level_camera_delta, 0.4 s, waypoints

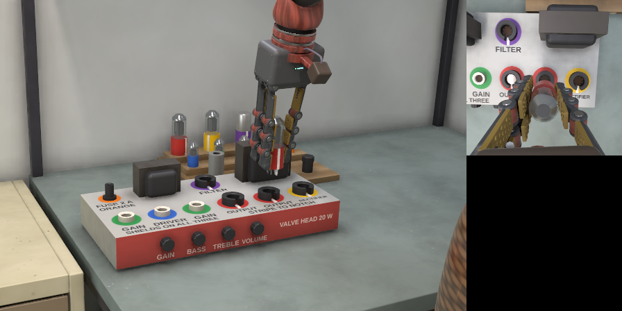R 76 368 1137, -10 98 16, 86 0 51, 31. Base. Camera 505, 1 32 95, 100 -3 0

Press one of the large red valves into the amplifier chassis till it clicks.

R498506504501499500491 B500500500
